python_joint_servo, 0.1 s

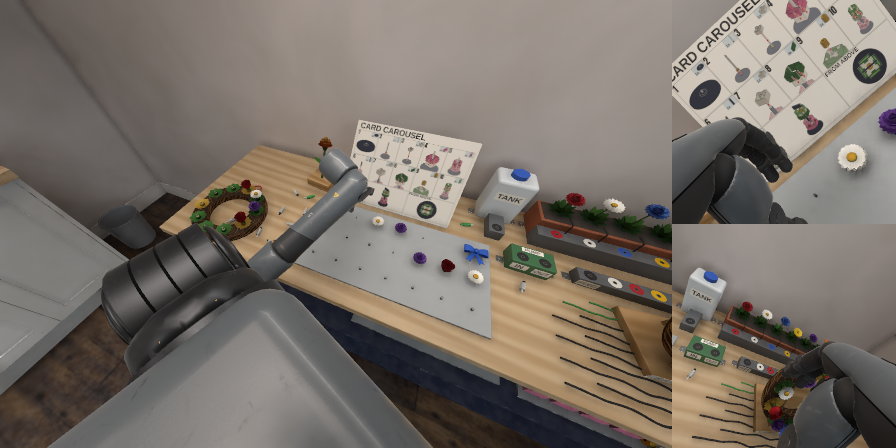R joints 30 79 2 127 74 -93 43, 520 -311 420, 0 0 -100, 100 0 0, 96, tips 17 -13 122, 29 106 123, 6 107 125, -18 107 121. L joints 1 26 3 117 13 -84 25, 526 385 129, -1 0 -100, -95 -31 1, 48, tips 17 -15 123, 26 -79 125, 6 -79 125, -13 -40 66. Torso joints 718. Base. Head 45 50. Camera 105 55 649, 46 46 -77, 71 -71 0
right.servo_j([0.516, 1.377, 0.028, 2.209, 1.296, -1.622, 0.756])
right.gripper.move(0.096)
right.move_thumb(0.017, -0.013, 0.122)
right.move_index(0.029, 0.106, 0.123)
right.move_middle(0.006, 0.107, 0.125)
right.move_ring(-0.018, 0.107, 0.121)
left.servo_j([0.022, 0.449, 0.057, 2.033, 0.222, -1.459, 0.434])
left.gripper.move(0.048)
left.move_thumb(0.017, -0.015, 0.123)
left.move_index(0.026, -0.079, 0.125)
left.move_middle(0.006, -0.079, 0.125)
left.move_ring(-0.013, -0.040, 0.066)
torso.move(0.718)
base.move(0.000, 0.000, 0.000)
head.move(0.785, 0.871)

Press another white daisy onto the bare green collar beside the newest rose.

left.servo_j([0.114, 0.412, -0.040, 1.922, 0.150, -1.415, 0.491])
left.move_thumb(0.017, -0.014, 0.123)
left.move_middle(0.006, -0.080, 0.125)
head.move(0.784, 0.871)
